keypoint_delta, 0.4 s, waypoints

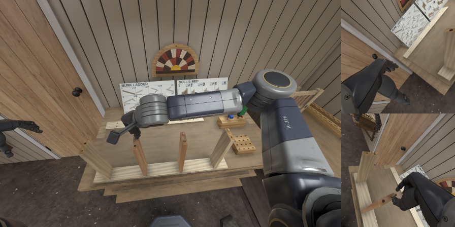R -145 405 290, -6 100 4, -72 -7 69, 8, tips 15 30 124, 16 63 126, 7 42 73, -10 40 65, -22 39 59. L -572 423 265, 0 100 0, -23 0 -97, 94, tips 15 8 124, 21 -102 126, 4 -101 125, -12 -102 121, -28 -100 105. Base. Head -4 45. Camera 1590, 0 71 71, 100 0 0

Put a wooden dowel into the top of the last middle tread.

R488490509515499491515503491t500500500i500500500m499501501r500500501l500501500 L500500500499500496501500504t500500500i500500500m500500500r500500500l500499500 B500500500
